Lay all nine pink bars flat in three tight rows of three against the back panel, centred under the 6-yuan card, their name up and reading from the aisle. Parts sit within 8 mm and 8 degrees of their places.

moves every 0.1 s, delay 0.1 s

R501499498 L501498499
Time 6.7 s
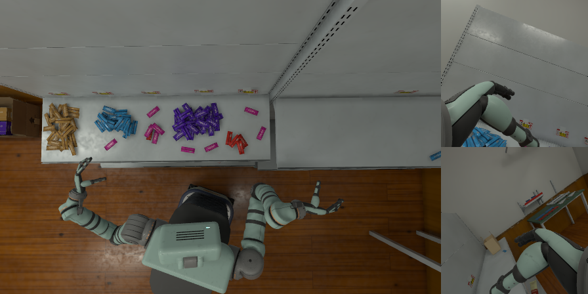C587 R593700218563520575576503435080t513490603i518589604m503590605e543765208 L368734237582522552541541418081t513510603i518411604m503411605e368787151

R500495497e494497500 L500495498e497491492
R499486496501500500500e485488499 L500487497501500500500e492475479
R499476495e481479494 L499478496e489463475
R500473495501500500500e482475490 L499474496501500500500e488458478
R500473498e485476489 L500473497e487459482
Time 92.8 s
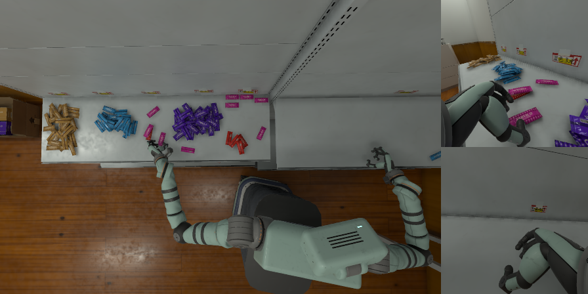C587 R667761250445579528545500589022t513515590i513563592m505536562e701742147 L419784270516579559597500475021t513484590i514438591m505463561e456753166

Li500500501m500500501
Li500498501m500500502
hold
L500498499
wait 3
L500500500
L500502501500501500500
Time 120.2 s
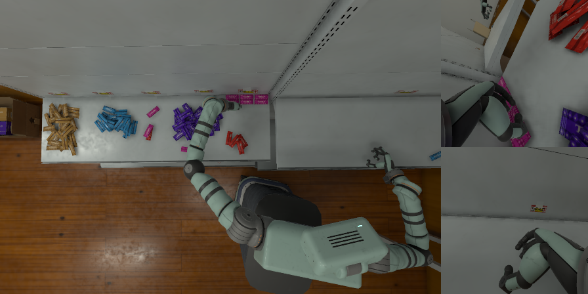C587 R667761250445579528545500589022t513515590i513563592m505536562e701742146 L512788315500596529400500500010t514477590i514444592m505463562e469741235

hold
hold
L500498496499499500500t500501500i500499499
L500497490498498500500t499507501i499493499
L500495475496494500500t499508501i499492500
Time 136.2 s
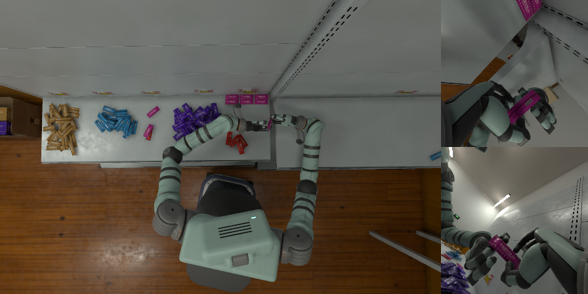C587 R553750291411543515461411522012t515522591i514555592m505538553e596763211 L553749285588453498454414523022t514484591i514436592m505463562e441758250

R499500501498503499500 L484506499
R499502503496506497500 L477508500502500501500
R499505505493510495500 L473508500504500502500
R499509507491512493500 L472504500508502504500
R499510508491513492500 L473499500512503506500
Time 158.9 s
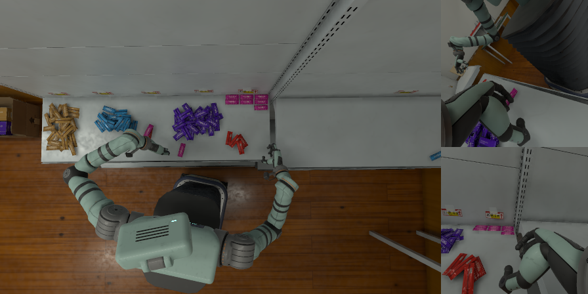C587 R548761255445579528545500589022t513515591i514563592m505537562e557772163 L419781263502599512409497541022t514485591i514436592m505463562e339739228

L467497533510503498500
L470498534509503498500
L476499530508502498500
L482500524506501499500
L490500515503501500500
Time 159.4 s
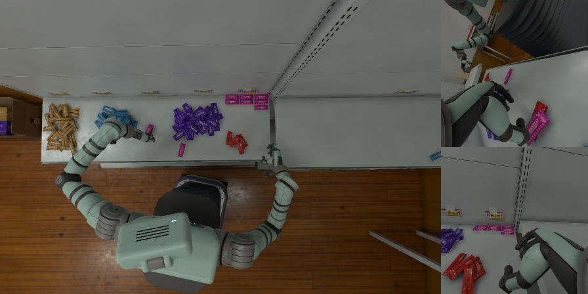C587 R548761255445579528545500589022t513515591i514563592m505537562e557772163 L404780281507596527411494545022t514485591i514436592m505463562e337738225

L496499506
L499499501501500500500
hold
hold
hold
hold
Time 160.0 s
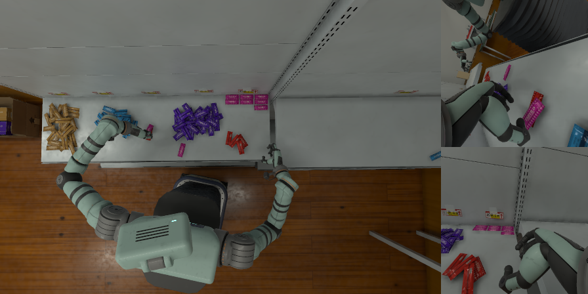C587 R548761255445579528545500589022t513515591i514563592m505537562e557772163 L403780283508596528411494545022t514485591i514436592m505463562e337738225

hold
L500500499
L499502500499500499500
L499508502497500496500
L499514504495501495500
L500516504496501496500
L501516503498500498500t500497500i500503500
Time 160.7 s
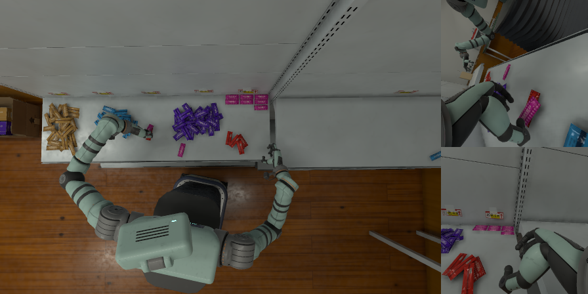C587 R548761255445579528545500589022t513515591i514563592m505537562e557772163 L403785284512596524411500546022t514485591i514436592m505463562e339741226

L501512501499500499500t501495500i501505500
L501507500i501505500
L500503500i500505500
Lt500498500i500505500
Lt500498500i501505500
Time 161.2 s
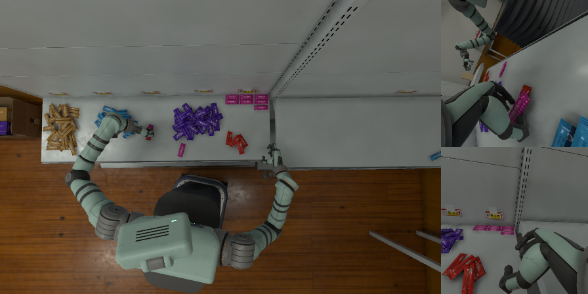C587 R548761255445579528545500589022t513515591i514563592m505537562e557772163 L403791285515596522411503546015t514480591i514442592m505463562e342745226

Lt500498500i501505500
Lt500500499i500502499
Lt500498499i500503498m500500498
L500499499m500500497
Lt501495498i501505498
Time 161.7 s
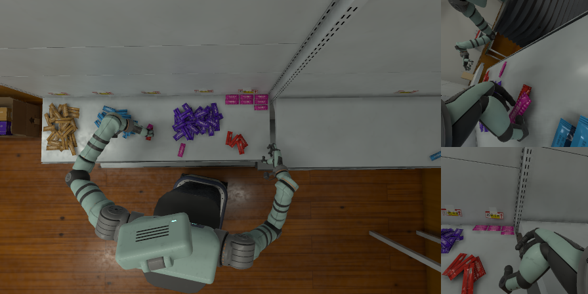C587 R548761255445579528545500589022t513515591i514563592m505537562e557772163 L403791285515596522411503546013t514479591i514445592m505463561e342745226

Lt500495498i501506498m500500497
L500497499t500494498i501507498
L500494499i501508497m500500497
L500487499
L500482499t500496498i501506497m500500497
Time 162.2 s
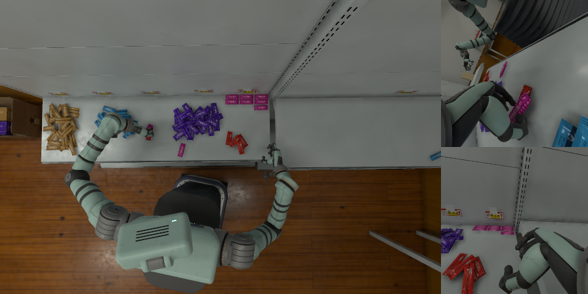C587 R548761255445579528545500589022t513515591i514563592m505537562e557772163 L403790285515596522411503546012t514479591i514445592m505463557e341743226

L500484499t500498498i501504498
L500490499
L500495499m500500501
hold
hold
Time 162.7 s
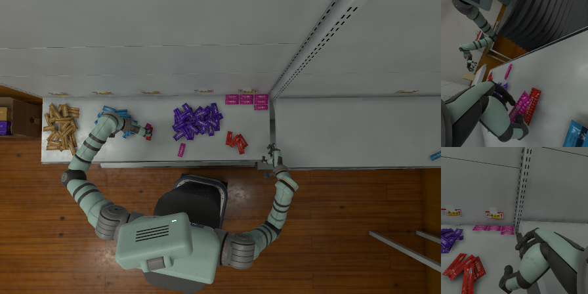C587 R548761255445579528545500589022t513515591i514563592m505537562e557772163 L403784285515596522411503546012t515479591i515445592m505463555e340741227

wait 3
L500498498500499500500
L499496496499497500500
L497494492497492501500
L496493488496488501500e491496488
L495493485495485500500
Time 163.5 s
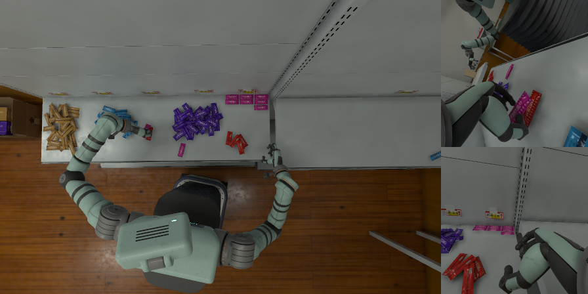C587 R548761255445579528545500589022t513515591i514563592m505537562e557772163 L403783283513597520409504540012t515479591i515445592m505463556e338740225

L494493484494483500500t500497499i501506498
L494493485493483500500t500496498i501506497m500500499
L494494486493483500500t500495498i501507497m500499498
L493495487494483499500
L494494488494483498500t500494497i501508496m500499498
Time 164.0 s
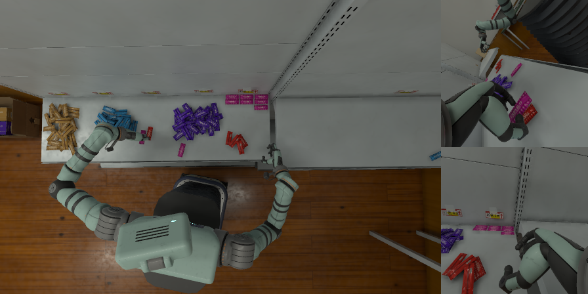C587 R548761255445579528545500589022t513515591i514563592m505537562e557772163 L399780275507599512401506509012t515479591i515445592m505463555e331734216

L494494490494483498500
L494495493494483498500
L493495495494483498500
L493495497495483497500t500496498i501506497
L494495499495484496500t500497499i501505498
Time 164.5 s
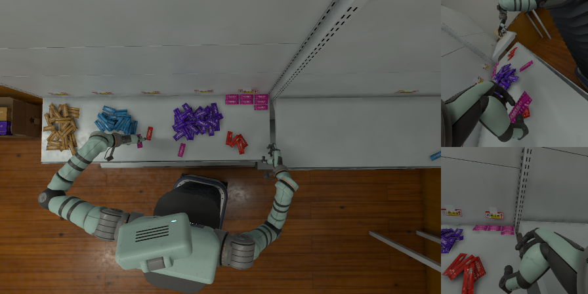C587 R548761255445579528545500589022t513515591i514563592m505537562e557772163 L395778270509600502405509472013t515479591i514445592m505462553e326727206

L494495502495484496500t500498499m500501501
L493496505495483496500m500501502
L493496507496483496500e499499495
L494496509496483496500m500500502
L494496512496483495500
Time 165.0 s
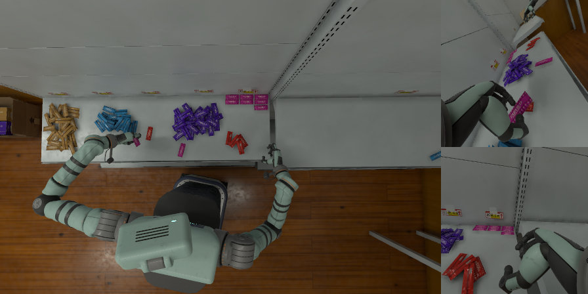C587 R548761255445579528545500589022t513515591i514563592m505537562e557772163 L392776273517599497420512442012t515479591i515445592m505463555e324724202

L493496515496483495500
L493496518497483495500
L493497520498483495500
L493497522498483494500
L494496524499483494500t499497498
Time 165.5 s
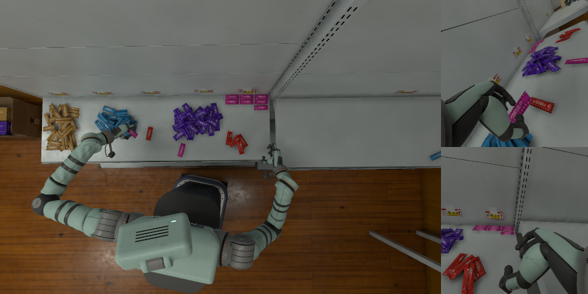C587 R548761255445579528545500589022t513515591i514563592m505537562e557772163 L388775283528596498445514418012t515479591i515445592m505463556e325724205

L494496526499483494500
L493497528499483494500t499496498i501506498m500500499
L493498530500483494500t500495498i501507497m500500498
L494498531501483494500
L494498530501483494500t500494497i501508496m500500498
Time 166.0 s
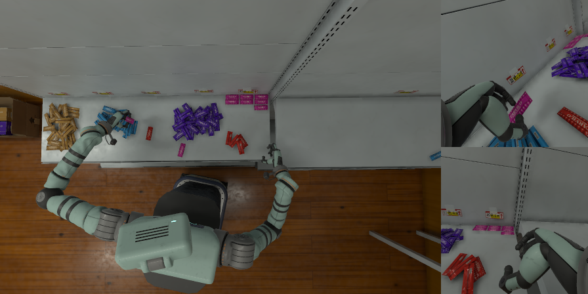C587 R548761255445579528545500589022t513515591i514563592m505537562e557772163 L385774300539592507476517404012t515479591i514445592m505463554e328728211

L494499528501485495500
L495500524501487496500
L497499515501491498500
L499499506501496499500
L500499501t500496498i501506497
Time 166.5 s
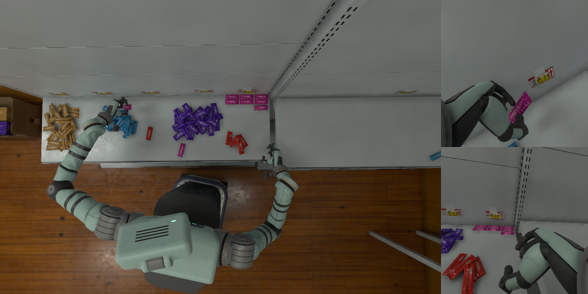C587 R548761255445579528545500589022t513515591i514563592m505537562e557772163 L382774313544588517500519402012t515479591i514445592m505463553e331735216

Lt500498498i501504498m500500501
L500498499m500500502
hold
Lt499498499m500500502
B501496500
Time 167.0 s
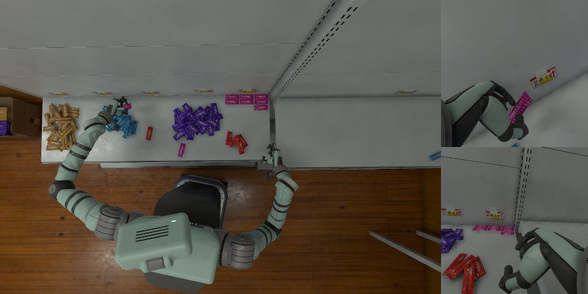C587 R548761255445579528545500589022t513515591i514563592m505537562e557772163 L382774313544588518500519402012t515479591i515445592m505463555e331735216

B502489500
B503481500
B504473500
B506466500
B507460500
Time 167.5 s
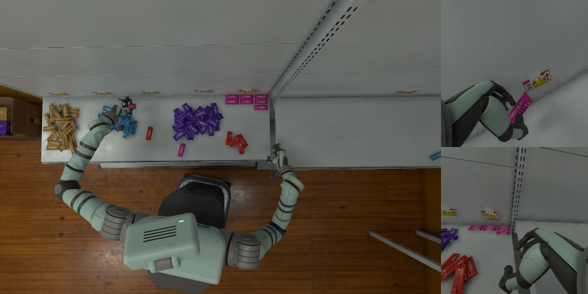C587 R556761255445579528545500589022t513515591i514563592m505537562e565772163 L390774313544588517500519402012t514479591i515445592m505463556e340735215

B508453500
B509448500
B510443500
B511439500
B511436500
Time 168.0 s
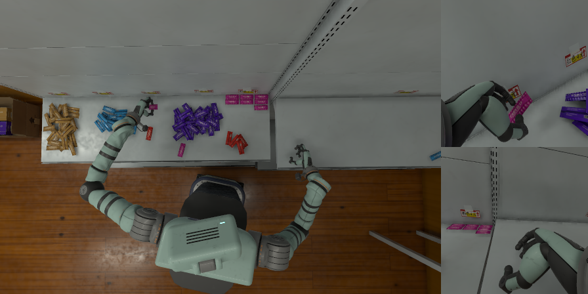C587 R587761254445579528545500589022t513515591i514563592m505537562e599772162 L421774312544588518500519402012t514479591i515445592m505463556e374735214

B511434500
B512433500
B512432501
B512432501
B511434500
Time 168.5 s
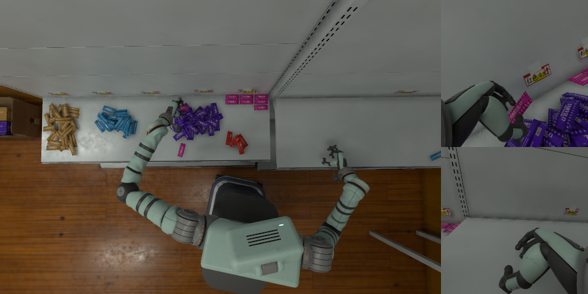C587 R625761253445579527545500589022t513515591i514563592m505537562e638772160 L459774310544588518500519402012t514479591i515445592m505463556e412735212

B511437500
B510440500
B510443500
B509448500
B508454500
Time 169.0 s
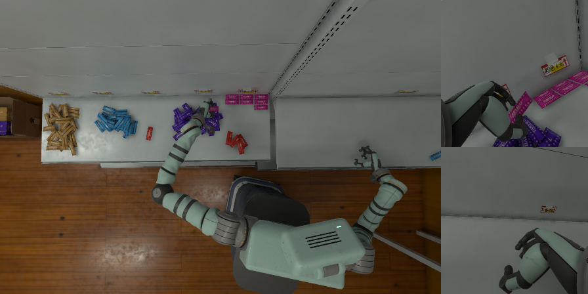C587 R656761251445579528545500589022t513515591i514563592m505537562e665772159 L491774309544588518500519402012t514479591i515445592m505463556e440735211

B507460500
B506467500
B504474500
B503482500
B502489500
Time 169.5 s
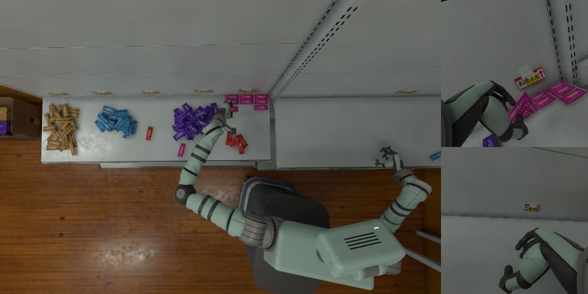C587 R678762251445579528545500589022t513515591i514563592m505537562e687772159 L512774308543588518500519402012t514479591i515445592m505463556e461735211

hold
hold
hold
hold
hold
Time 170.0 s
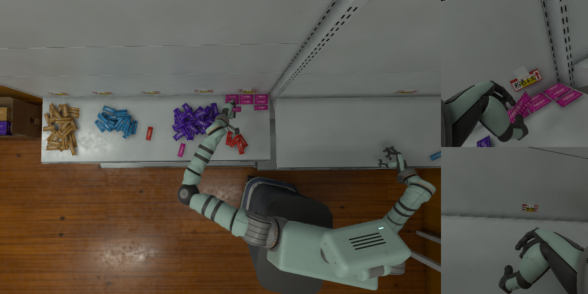C587 R680761251445579528545500589022t513515591i514563592m505537562e689772158 L514774308544588518500519402012t514479591i515445592m505463556e464735211

hold
hold
hold
L500500500
L499503501
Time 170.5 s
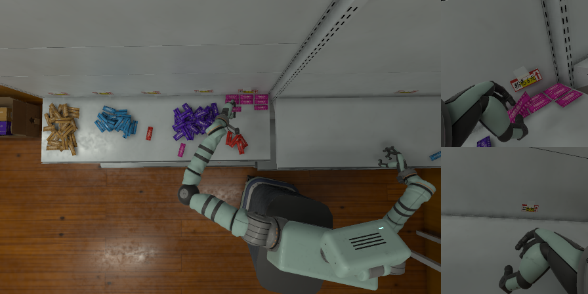C587 R680761251445579528545500589022t513515591i514563592m505537562e689772159 L515774308544588518500519402012t514479591i515445592m505463556e464735211

L498511505
L498519509
L497524510t501497498
L496525509
L498522506500501500500i501505498
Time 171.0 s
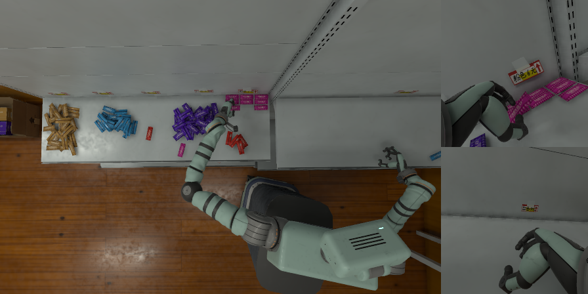C587 R680761251445579528545500589022t513515591i514563592m505537562e689772159 L513784312544588517500519402012t515479591i515445592m505463556e468742214

L499517503t500497499
L499511501t500499500i500502500
L500506500t499504501i499493501m500500502
Lt498508502i498489501m500501504
L500499499t499506501m500500505
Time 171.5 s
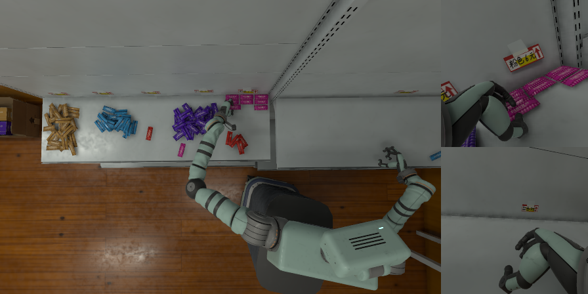C587 R680761251445579528545500589022t513515591i514563592m505537562e689772158 L513792314544588517499519402011t515478591i515446592m505463556e471745215

L500499499t499503500m500500504
Lt499502499
hold
Lm500500501
Li500501500
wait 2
L500498499
L500496499
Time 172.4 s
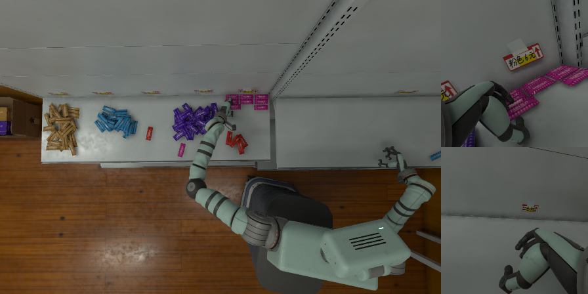C587 R680761251445579528545500589022t513515591i514563592m505537562e689772159 L513792314544588517499519402020t514483590i514438592m505463562e471745215

L499491498500499500500t499501501
L497485496500498500500t500502501i500498500
L491482490500495499500t500501500
L483481483499491499500
L475482477498486498500
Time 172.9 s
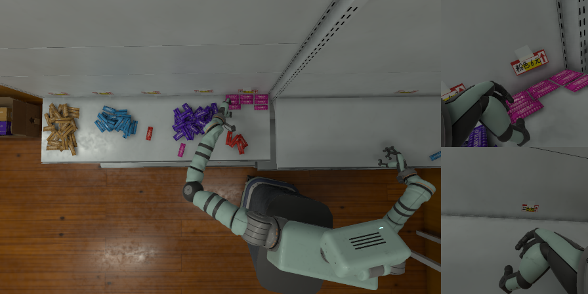C587 R680761251445579528545500589022t513515591i514563592m505537562e689772159 L509786311544588519506518402022t513485591i514437592m505463562e468742212

L470485473498483497500e488499466
L468489471498483496500
L468491471499483496500
L468492471499482496500
L468493471498482497500
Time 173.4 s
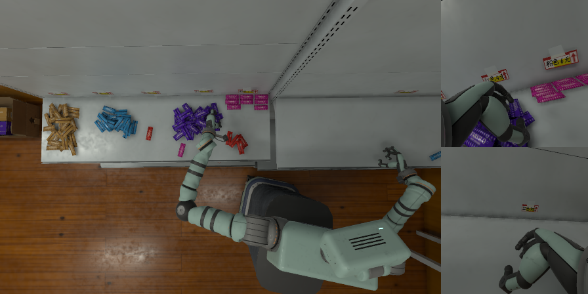C587 R680761250445579528545500589022t513515591i514563592m505537562e689772159 L492780297541586530537514408022t513485590i514437592m505463562e461740193

L468495471499482497500
L468497471500482496500
L468498471499482496500
L468499471499482496500
L468500471500482496500
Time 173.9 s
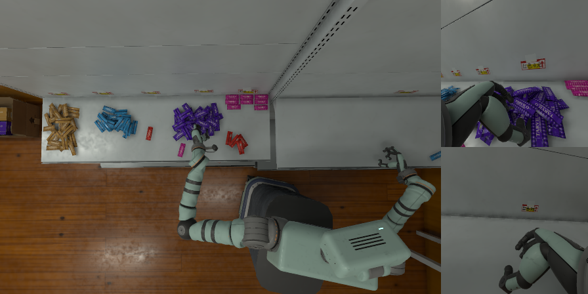C587 R680761251445579528545500589022t513515591i514563592m505537562e689772159 L474778281535584542567509426022t513485590i514437592m505463562e462743174

L468501471501482497500
L469502471501482497500
L469503471501483496500
L469505471501483496500
L470506472501483497500
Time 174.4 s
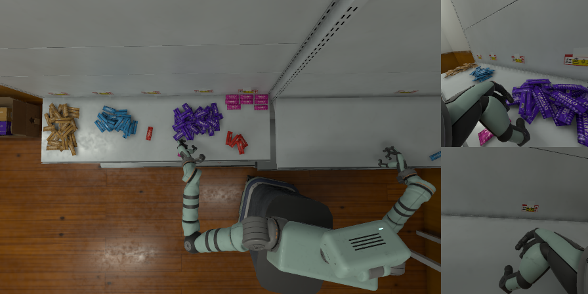C587 R680761251445579528545500589022t513515591i514563592m505537562e689772159 L454780264524580554590503456022t513485590i514437592m505463562e470748155

L475507477501485497500
L480508481501488498500
L487506488500492499500
L494503495500496500500
L499500498
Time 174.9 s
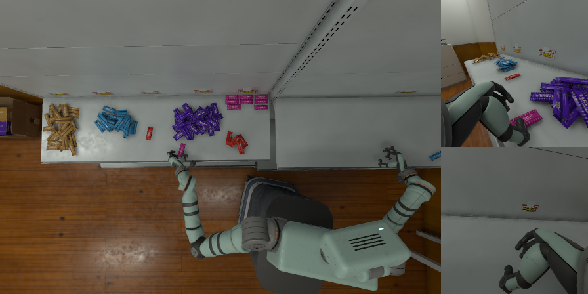C587 R680761251445579528545500589022t513515591i514563592m505537562e689772159 L445783256516579559597500474022t513485590i514437592m505463562e475752150

hold
hold
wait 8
L501500500
L501502501
L502508504500501500500
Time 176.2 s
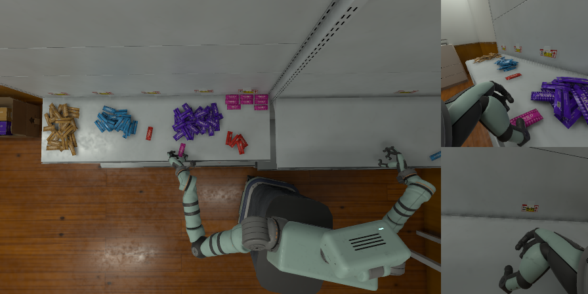C587 R680761251445579528545500589022t513515591i514563592m505537562e689772159 L445784256516579559597500474022t513485590i514437592m505463562e476753150

L503514507500502500500
L503515507
L503514506t500497500i500503500
L502511504t501495500i501505500
L501507502i501505500e500501503
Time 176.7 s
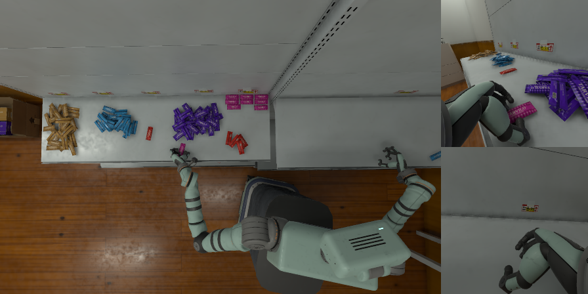C587 R680761251445579528545500589022t513515591i514563592m505537562e689772159 L446792260517579559596500472020t513483590i514438592m505463562e477757154

L500503500i501505500e498499502
L500501499t500498500i500505500e500501501
Lt500498500i500505500
Lt500498500i500500499
Lt500501500i500501499
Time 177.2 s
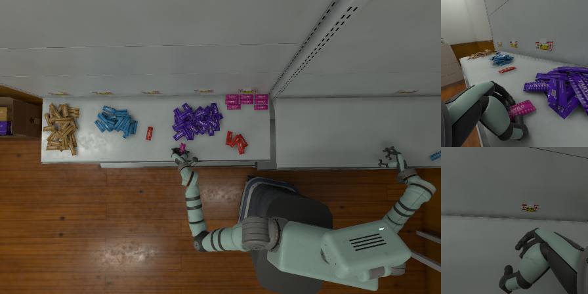C587 R680761250445579528545500589022t513515591i514563592m505537562e689772159 L446793260516579559596501472012t514479591i514444592m505463561e477757155

Lt500499499i501504498m499500500
Lt500498499i501505499m500500498
Lt500497499m500500497
Lt500496499i500505499
L500499499m500500497
L500497499t500495498i501506498
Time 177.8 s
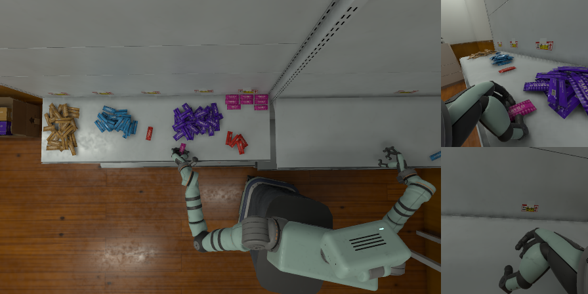C587 R680761250445579528545500589022t513515591i514563592m505537562e689772159 L446793260517579559596501472012t515479591i515445591m505463559e477757155

L500491500i501507498m500500497
L503483502500502500500t500496498i501506498
L512475507500506501500t499498499i500504499m500500498
L521472512499509502500t499499499
L530474518499513502500i501504498
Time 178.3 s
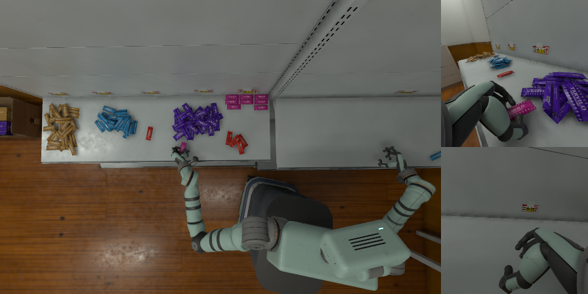C587 R680761251445579528545500589022t513515591i514563592m505537562e689772159 L449787262519579558595501468012t515478591i514445592m505463555e475755155

L538478523499517503500m500500501
L541482526499518504500t500498499i501505498
L541486526499518504500t500497498m500499500
L541489526499518503500t500496498i501506498m500499499
L541490526500518503500i501506497m500499498e488490531
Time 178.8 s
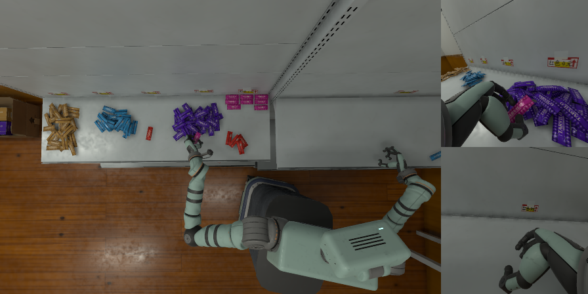C587 R680761251445579528545500589022t513515591i514563592m505537562e689772159 L469777275529582549581506442012t515478591i515445592m505463555e467749165

L542493526500518503500t499495498i501507497
L542495525500518504500
L542497525501519504500
L542500526501519503500t500495498
L542502527501518503500
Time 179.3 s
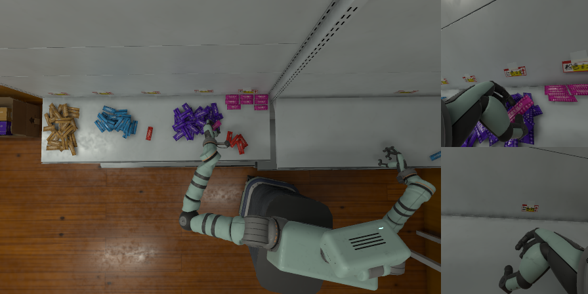C587 R680761251445579528545500589022t513515591i514563592m505537562e689772159 L495774291538585535552511416012t514478591i514445592m505462553e463746188

L542504527502518503500
L542506526502518503500
L542509526502518503500
L541512526502518503500
L539515524503517503500
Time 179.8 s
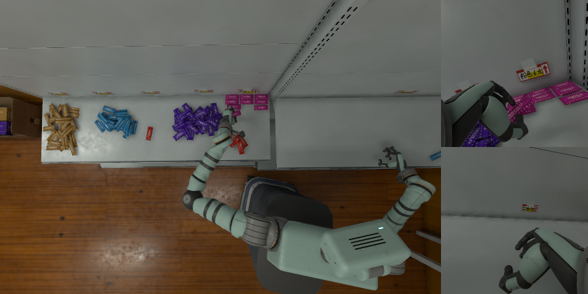C587 R680761251445579528545500589022t513515591i514563592m505537562e689772159 L519779306543587523520516403012t515478591i514445592m505462553e469747210

L532516519503513502500
L523515514502509501500
L513510508501506500500
L506504502
L502500500500501500500t499496498i501506497m500500499
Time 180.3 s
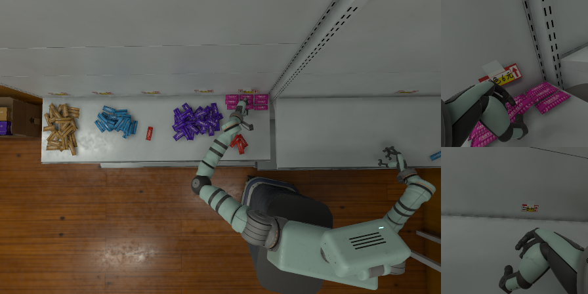C587 R680761251445579528545500589022t513515591i514563592m505537562e689772159 L532787314544588517501519402012t515478591i514445592m505462553e476750219

Lt499498499i501504498
Lt499499499m500501501
Lm500501502
Lm500501503
hold
